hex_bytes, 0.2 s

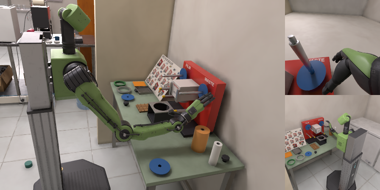R 393 524 1042, 73 -5 68, 28 -89 -37, 93, tips 15 -8 124, 21 100 125, 4 101 125, -12 100 122. Base. Camera 775, 3 44 90, 100 -8 0

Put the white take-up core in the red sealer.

5D29057099576E4A423208018327F97FF7928008007798058017837FE800800800
